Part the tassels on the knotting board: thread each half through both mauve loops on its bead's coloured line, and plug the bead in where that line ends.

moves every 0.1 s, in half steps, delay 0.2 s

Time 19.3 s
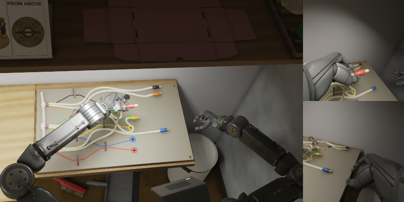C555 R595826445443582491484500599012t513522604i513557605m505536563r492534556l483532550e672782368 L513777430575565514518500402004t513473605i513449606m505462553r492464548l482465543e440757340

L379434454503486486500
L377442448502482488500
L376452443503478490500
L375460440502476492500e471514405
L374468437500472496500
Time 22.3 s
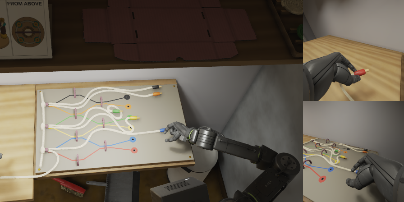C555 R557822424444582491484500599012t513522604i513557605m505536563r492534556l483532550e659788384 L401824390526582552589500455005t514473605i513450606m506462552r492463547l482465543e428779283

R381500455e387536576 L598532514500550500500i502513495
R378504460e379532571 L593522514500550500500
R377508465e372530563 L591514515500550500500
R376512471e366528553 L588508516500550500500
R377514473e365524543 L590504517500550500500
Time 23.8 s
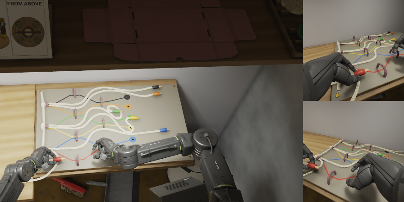C555 R487835406444582491484500599012t513522604i513557605m505536563r492534556l483532550e591798405 L456839399556582511519500402005t514473605i513449606m506463553r492464547l482465543e426779300

Lt500492498m500500502
L512502500
hold
hold
hold
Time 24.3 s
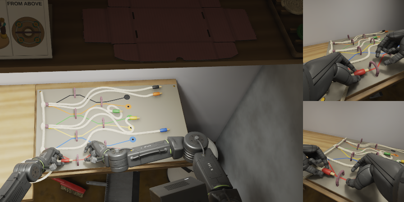C555 R483837405443582491484500599012t513522604i513557605m505536563r492534556l483532550e586801403 L460841399557582510517500401005t514473605i513449606m506463556r492465550l482466545e426779303

hold
hold
R504498500
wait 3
L517500503500502496500
R500500500 L531500506501504489500
R490508497500502500500 L544502511503506486500
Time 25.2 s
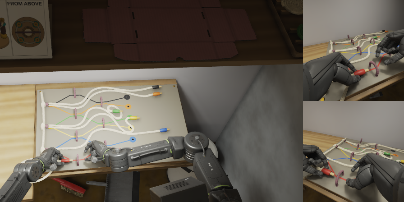C555 R483837406443582491484500599012t513522604i513557605m505536563r492534556l483532550e586801403 L460841400557582510517500401005t514473605i513449606m506463556r492465550l482466545e426779303

R481516494500506500500 L549502512504506484500
R473522491500508500500 L549502512503506483500
R471522490500508500500 L547500511502506485500
R479516493 L533500507501504489500
hold
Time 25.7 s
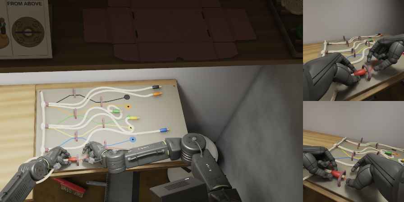C555 R480840405443582492487500599012t513522604i513557605m505536563r492534556l483532550e581803401 L468842402565576509513500401005t514473605i513449606m506463556r492465550l482466545e427782308

hold
Rt500502500i499499500 L505498499
Rt500504500i499497500
Rt500504500
Rt500499500i500496500
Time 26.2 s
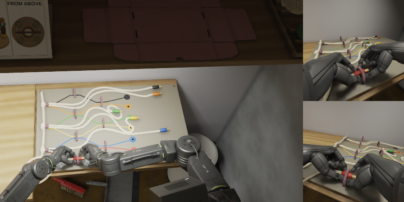C555 R478841404443582493488500599011t512522604i513557605m505536563r492534556l483532550e579804400 L471842403568573508512500401004t514473605i513449606m506463556r492465550l482466545e427783309

Ri500496500
Ri500496500
Ri501496500
Ri501496500
Rt500502500i500498500r500500499
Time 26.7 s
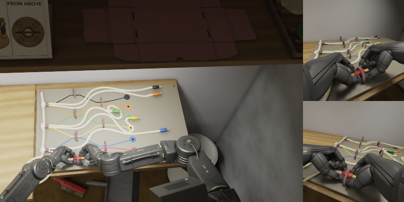C555 R478841405443582493489500599009t512522604i513551606m505536563r492534556l483532550e580804400 L471842403568573508512500401004t514473605i513449606m506463556r492465550l482466545e427783309

Rt501505499i501496498m500500498r500500498l500501499 Lt499493498m500500501r500501501l500500501
Rt501506499i501496498m500500497r500500497l500500498
Rt501507499i501494498l500500498
Rm500500497r500500498l500500498
Ri501494499m500500497r500500498l500500498
Rr500500498
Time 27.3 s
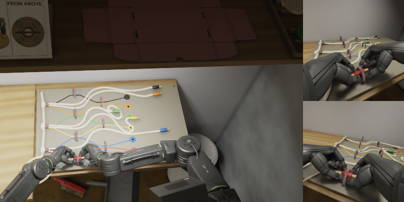C555 R478841404443582493489500599006t513524604i513549605m505537559r492534553l482533548e580804400 L471842403568573509512500401004t514473605i513449606m506463557r492466551l482466546e427783309

Rm500500498r500500498l500501498
Lt500492498i502509497
Lr499499499
Rm500500499r500501499 Lm500500499l500500499
hold
R501498498502500501500
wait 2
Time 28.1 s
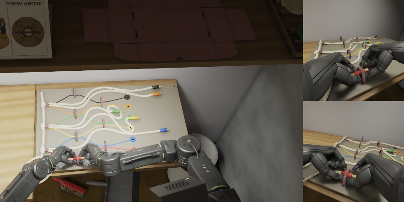C555 R478841405443582493489500599006t513524604i513549605m505537556r492535550l482534545e580804400 L471842403568573508512500401004t514473605i513449606m506463556r491465550l482466545e427783309

hold
Lt500496499i501505499
Lt501500500i500500501
Lt500501500i500499500
Lt500501500i500498500
Lt499502499i500497499
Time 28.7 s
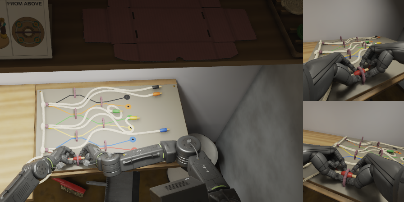C555 R478841404443582494489500599006t513524604i513549605m505537556r492535550l482534545e580804400 L471842403568573509512500401006t515474605i513449606m506463556r491465550l482466545e427783309

Lt500503500i500496500
Lt499504500i500493500m500500502r500500502l500500501
Lt499503500i500493500m500501503r500501504
Li500497500m500501503l500500501
Lt499501500i499500500m500500504r500501503l500500501
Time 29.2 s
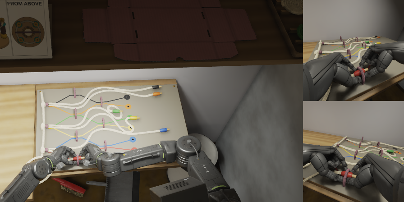C555 R478841404443582494489500599006t513524604i513549605m505537556r492535550l482534545e580804400 L471842403568573508512500401012t514478605i513443606m506463557r491465551l482466546e427783309

Ll500500501
Li500502500l500500501
R510498499 L497488498m499500502r500500501l500500501
R527496501499502502500e523496508 L489474496500498504500l500500501
R545494505498502503500t500505499i500496499e540496514 L495456497498496512500m500500501l500500501
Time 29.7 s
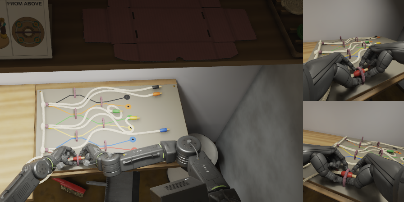C555 R478841404443582494489500599006t513524604i513549605m505537556r492535550l482534545e580804400 L471842403568573508512500401013t513479605i513443606m505463562r491466555l481466547e427783309

R561492507500504504500t500504499i500497499e556498516 L513440501496494523500
R567490508500502504500m500500501e563498515 L543440506497492526500l501501502
R568486509r500500501e564496513 L575454510498494520500
R564484509l500500501e560494511 L589476514
R558484508e554492510 L585496512501496503500
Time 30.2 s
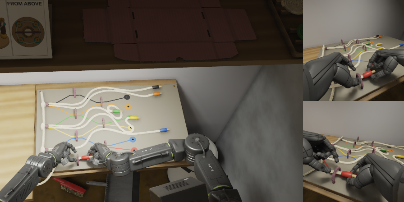C555 R488840406441581495490500600006t513524604i513549605m505537557r492535550l482534545e590803403 L474832403558581509515500401013t513479605i513443606m506464562r491466555l482467549e427775310

R544486504e542492508 L568510509
Re525494505 L551520504500494500500
L536526502500494500500
R505498499 L527530501500492500500
L520528502
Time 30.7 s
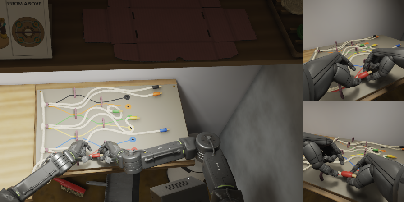C555 R496838407441580494490500600006t513524604i513549605m505537557r492535551l482534546e598802405 L488835406556582511519500402013t513479605i513443606m506464563r491466555l482467550e428775318

hold
hold
L504500498
Lt500494500i500506500
hold
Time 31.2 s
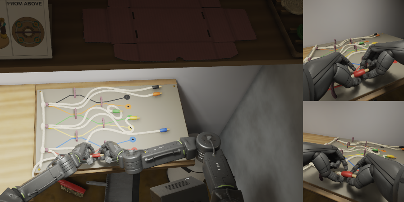C555 R496838407441581494490500600006t513524604i513549605m505537557r492535551l482534546e598802405 L490838406556582512521500402013t513479605i513443606m506464563r491466555l482467550e428778320

Lt500494500i500506500
Lt500494500i501507500
Lt500496499i500504499
Lt501493497i501508497m500500498r500500498l500500499
Li501507497m500500497l500500498
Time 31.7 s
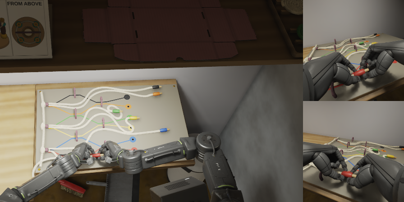C555 R496838407441581494490500600006t513525604i513550605m505537557r492535551l482534546e598802405 L490838406556582512521500402005t512474605i513449606m506464563r491466555l482467550e428778320

Lt501490498i502509498r500500497
Lm500500497l501500498
hold
Li501509497m500500497r500500498l501499498
hold
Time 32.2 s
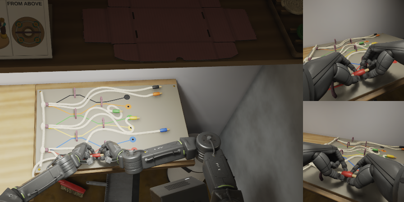C555 R496838407441581494490500600006t513525604i513550605m505537557r492535551l482534546e598802405 L490838406556582512521500402004t513473605i514449606m506463558r491466552l482467547e428778320

hold
Lm500500499r500499499l500500499
hold
L505500499
hold
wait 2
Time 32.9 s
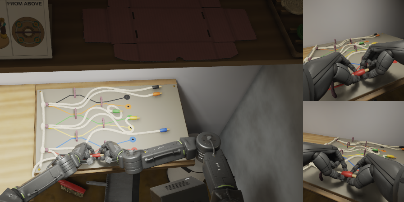C555 R496838407441581494490500600006t512525604i513550605m505537557r492535551l482534546e598802405 L490838406556582512521500402004t513473605i513450606m506463556r492465550l482466545e428778320

Rt501503500
Rt500501500i500499500
Rt500499500i500501500
Rt500499500i500502500
Rt500498500i500502500
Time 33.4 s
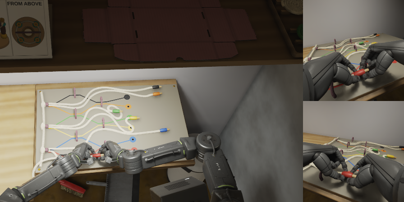C555 R496838407441581494490500600007t512523605i513550606m505537557r492535551l482534546e598802405 L490838406556582512521500402004t512473605i513450606m506463556r492465550l482466545e429779320

Rt500497500i499503500
R503498499t500496500i499504500
Rt501499500i500505500m500500502r500500502l500500501
Rt501501500i500504500m500499503
Rm500500504l500500501
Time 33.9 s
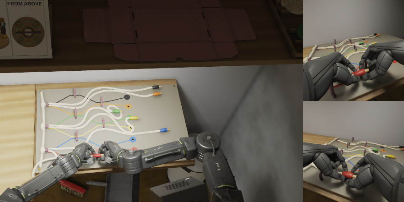C555 R496838407441581494490500600013t512520605i513555605m505537557r492535551l482534546e598802405 L490838406556582512521500402004t512473605i513450606m506463556r492465550l482466545e429779320

Rm500500503r500500502l500500501
Rl500500501
R504496500m500500501r500499502l501499503
R513484501r500499502
R527470506l500500501
R541468528500498500500
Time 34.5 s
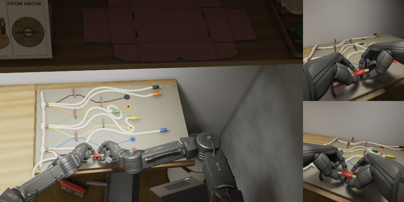C555 R497837408441581494490500600012t512522605i513557606m506536562r492534555l482533550e599801405 L490838406556582512521500402004t512473605i513450606m506463556r492465550l482466545e429779320

R553476556501494498500 L502498501
R554492579499490497500l500499500e569474505 L499502518499498506500
R548508585499490497500e561476502 L494506538499498511500e513488542
R528526564m500500501 L492510558497498517500t502490497r500499499
R506540533501498498500 L493510565496498519500
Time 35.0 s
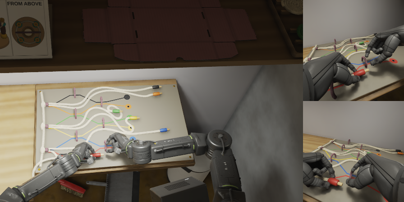C555 R506834418442581492486500599012t512522605i513557606m506536562r492533556l482533550e610797406 L489838408554583512521500402004t512473605i513450606m506463556r492465550l482466545e429778322

R488540509501504498500 L503510559496498519500
R481534496502510501500 L517506547498500515500
R483520493 L533504531
L543504518
R498502496500502500500 L547502511
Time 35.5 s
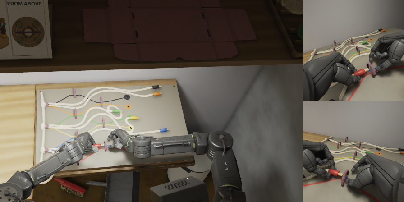C555 R504841423442582493489500599012t512522605i513557606m506536563r492533556l482532550e608800405 L490841419545589510522500402004t513473605i513449606m506463556r492465550l482466545e434776334

L544502507
L533502503
Rt501499500
hold
Rt501502500i500496500
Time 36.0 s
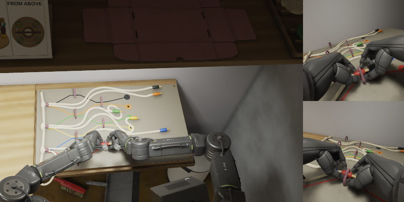C555 R504841422442582494489500599012t512522604i513557606m506536563r492533556l482532550e607801405 L497841421544589510521500402004t513473605i513450606m506463556r492465550l482466545e437778339

R501498498t500504500i500494500
Ri500494500
Rt500504500i500494500 L503498499
Rt500504500i501493500
Rt501501500i501496499
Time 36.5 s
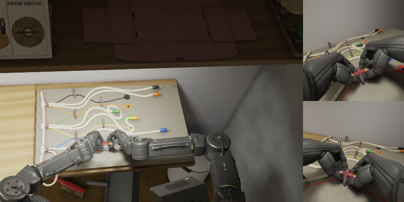C555 R504841422442582494489500599005t512526605i513552606m506536563r492533556l482532550e607801405 L498841421544589510522500402004t513473605i513450606m506463556r492465550l482466545e437778339

Rt501506498i501492497m500500498r500500498l501501499
Rt501504498i501494497m500500497l501501498
Rt500506498i501493498r500500497
Rt500506499m500500497l500500498
hold
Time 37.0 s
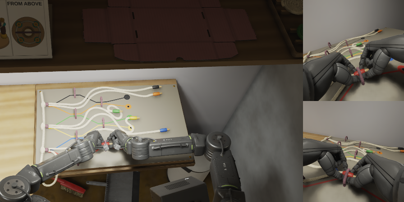C555 R504841422443582494489500599004t513526604i513551606m506536560r492534553l482533548e607801405 L498841421544589510522500402004t513473605i513450606m506463556r492465550l482466545e437778340

Rm500500498r500501498 Lt501492498i501507498
Lr500501501
Lm500500501l500500501
hold
Rt500503499i500496499
Rt501500500i500500501
Rt500499500i500501500
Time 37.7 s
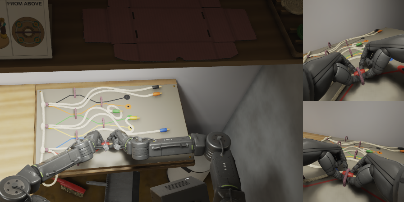C555 R504841422442582494489500599004t512527605i513551606m506536558r492534551l482533547e607801405 L498841421544589510522500402004t513474605i513450606m506463557r492465550l482466546e437778340

Rt500498500i500501499
Rt500497500i500502499
Rt500497500i500503500
Rt500496500i499507500m500500502r500500502l500500501
Ri499505500
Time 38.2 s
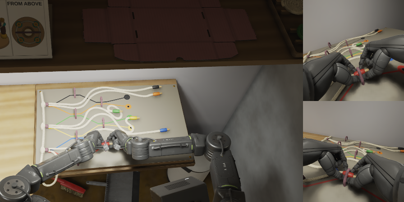C555 R504841422442582494489500599008t512524605i513554606m506536558r492534551l482533547e607801405 L498841421544589510522500402004t513474605i513450606m506463557r492465551l482466546e437778340

Rt501496500i500502499m500501503l500500501
Rm500500502r500500502l500500501
Rl500500501
Rt501497500m499500502l500500501
Rr500500501l500500501
Rm500500501l500500501
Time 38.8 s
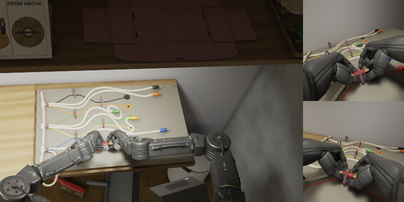C555 R504841422443582494489500599013t512521604i513558605m505536562r492534555l482533550e607801405 L498841421544589510522500402004t513474605i513450606m506463557r492465551l482466546e437778340

Rt502497501
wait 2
Rt502496501 L502496497
R501498498501498498500t501500500i500498500
Rt501504500i500496500
hold
R502500497t500504500i500496500
Rt500504500i500496500
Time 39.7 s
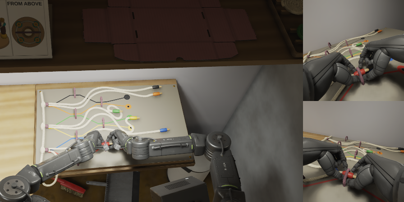C555 R504841422443582494488500599010t512523604i513555605m506536562r492534555l482533550e607801405 L498841421544589510522500402004t513474605i513449606m506463557r492465551l482466546e436778339

Ri500496500
Rt500502500
Rt500503499i500496499m500500499
Rt500505498i501495498m500500497r499500498l501500498
Rt500507498i501493498
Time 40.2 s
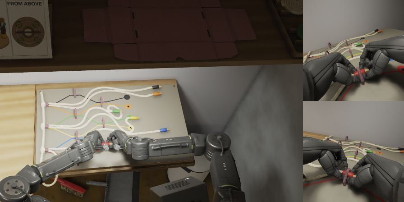C555 R504841422443582494488500599005t513526605i513552606m506536562r492534555l482533550e607801405 L498841421544589510522500402004t513474605i513449606m506463557r492465551l482466546e436778339

Rm500500497r500500498
Rm500500497r500500498l500500498
Rr500500498
Rm500500498r500500498l500500498
hold
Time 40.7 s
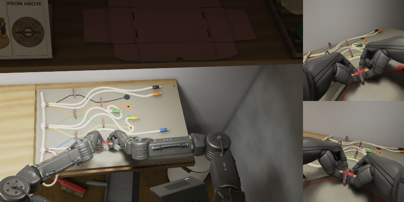C555 R504841422443582494489500599004t513527604i513551605m506537557r492534551l482533546e607801405 L498841421544589510522500402005t513474605i513449606m506463557r492465551l482466546e436778339

Lt500496499i500504499
Rm500500499r500501499l500501499 Lt499500500i500501500
Lt500501500i500499500
L501498498t500501500i500498500
Lt500502500i500498500
Lt501503500i500497500
Lt500506499i499494499m500500502r500500502l500500501
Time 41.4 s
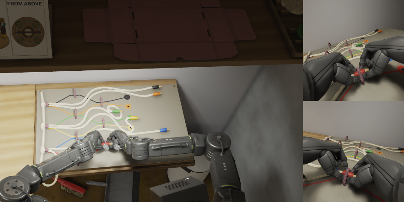C555 R504841422443582494488500599004t513527604i513551605m506537556r492535550l482534545e607801405 L498841421544589510522500402008t513476605i513447606m506463557r492465551l482466546e436778339

Lm500501503l500501502
Lt500505499i500497499m500500504l501501502
Lm500500502r500500502l501501502
Li500501500m500500502
Lr500500502l500500501
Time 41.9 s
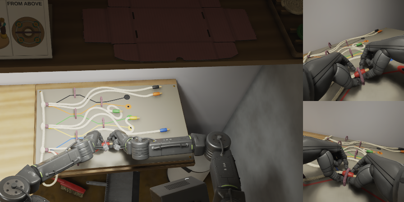C555 R504841422443582494488500599004t512527604i513551605m506537556r492535550l482534545e607801405 L497841421544589510521500402015t512480604i513442605m506464561r492466553l482467548e436778339

R512498500 L499488497501502498500t501501500l500500501
R531496502501502498500e510500499 L493470496500502496500e496476491
R551492504e544486500 L493456496502504488500t501499500r500501501e491470483
R565486503500500496500 L504448498503508474500t500497501
R571478501499500497500 L529452498506508465500t500496501i500504500
R569470496 L559466497507506460500t500496500
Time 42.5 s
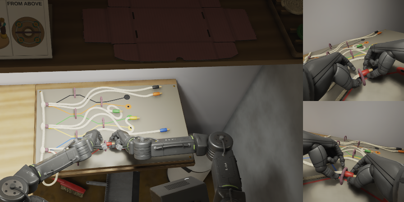C555 R510840423444583494489500599004t512527604i513551605m506537556r492535550l482534545e613799405 L497835421550586510519500402015t513481604i513443605m506464562r492466555l482468550e435775337

R563464495 L576478495507504463500t500498500i500501500
R558464492 L577488494504502468500t500493499i501506499m500499499r500500499l500499499
R546470492t502506499 L560492495504500477500t500498500i500501500m499499501r500499500l500500501
L535496495t500498499i500503499m499500501l500500501
Lt500501500i500498500r500500501
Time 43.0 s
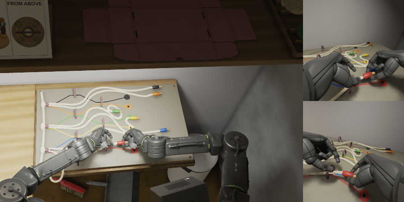C555 R523834422445583494489500599004t512527604i513551605m506537556r492535550l482534545e625795404 L510830421569571511516500401006t513474604i513449605m506463561r492466555l482467549e436780338

hold
R501498498
hold
L503500499
L507506500
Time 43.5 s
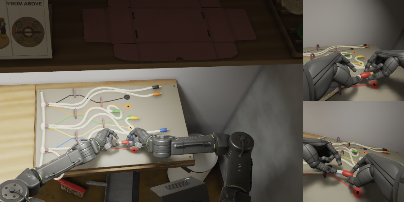C555 R524833422445583494489500599004t514527605i513551605m506537556r492535550l482534545e627794403 L512830420571570512517500401007t513475604i513447605m505464563r492466556l482467550e436782338

L512514500
Rt499506498 L514520499
L514520499500502500500
hold
hold
L504500498
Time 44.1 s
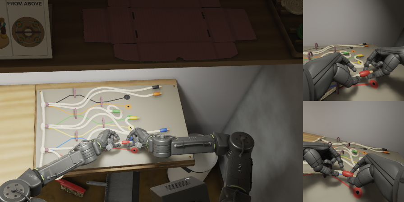C555 R524833422445583494489500599004t513527604i513551605m506537556r492535550l482534545e627794403 L514833421571570512516500401007t513475604i513447605m505464563r492466556l482467550e437785339

Lt500498500i500501500
Lt500496500i500503500
hold
Lt500496500i500503500
Lt500496500i500503500
Li500503500
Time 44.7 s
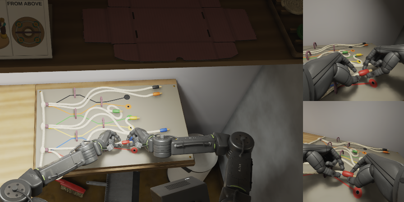C555 R524833422445583494489500599004t512527604i513551605m506537556r492535550l482534545e627794403 L514834421571570511516500401002t513472604i513450605m505464563r492466556l482467550e437785339

Lt500496500i500503500
Lt500495500i500504500
Li501504500
Lt500493500i501506500
Lt500492499i501507499
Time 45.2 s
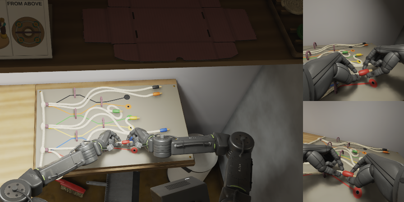C555 R524833422445583494489500599004t512527604i513551605m506537556r492535550l482534545e627794403 L514834421571570511516500401000t513469605i513452606m505464563r492466556l482467550e437785339

Lt500490498i501507498
Lt501493498i501505499
Lt501488497i502509497m500500499r500500499l500500499
Lt501487496i502511496m501500497r500500497l501500498
Rt502506499
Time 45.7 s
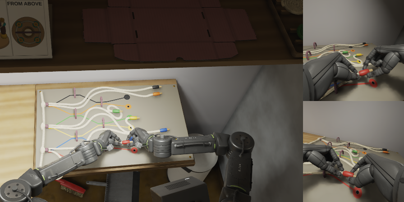C555 R524833422445583494489500599004t512527604i513551605m506537556r492535550l482534545e627794403 L514834421571570511516500401000t512468606i514453607m505464563r492466556l482467550e437785339

Lm500500497l501500498
Lm500500497r500500498l500500498
Li501511497r500500498
Lm500500498r500500498l500499498
Lm500499498r500499498
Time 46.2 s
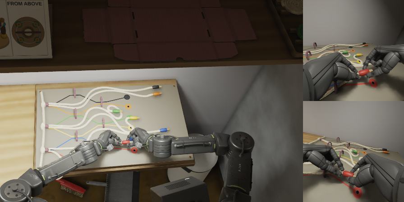C555 R524833422445583494489500599004t513527605i513551605m506537556r492535550l482534545e627794403 L514834421571570511516500401000t512467606i514453606m505464558r492466552l482467547e437785339

Rt501505499i501495499
Rt500502499i500498499 Lt502483495i502515495l500499499
Rt500499500i500500499 Lt502479492i503519492m500500499r499499498l500499499
Ri500501500 Lt502478492m500500498l500499498
Rt501499500i500502500 Lr500499498
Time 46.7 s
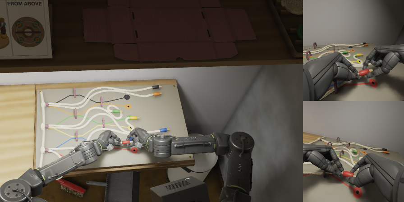C555 R524833422445583494489500599005t512526605i513552605m506537556r492535550l482534545e627794403 L514834421571570511516500401000t512467606i514454606m505463556r492465550l482466545e437785339

Rt501498500i500502500 L501500498m500500498r500499498
Rt500497500i500503500
Rt500496500i500504500 Ll500500499
Rm500500502r500500502l500500501
Rt500499500m500500505r500500503l500500502
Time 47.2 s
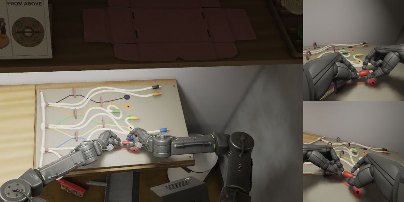C555 R524833422445583494489500599010t513523605i513555605m506537556r492535550l482534545e627794403 L514834421571570511516500401000t512467606i513454606m505463553r492464547l482465543e437785339

Rl500500503 Lm500499500
Rm499500504l501499504
Rr500500502
R510488499
R523474500m500500501
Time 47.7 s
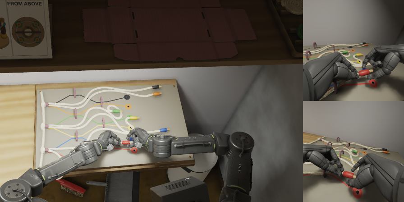C555 R524833422445583494489500599013t513522605i513557605m505536561r492535553l482533549e627794403 L514834421571570511516500401000t512467606i513454606m505462553r492464547l482465543e437785339

R550468501502498501500r500499501e549472487
R580474502501496503500e581470470
R604484504501492503500 L505498499506504506500
R619492506499492502500 L511496497512512516500
R623498510499492502500 L515494497519518527500
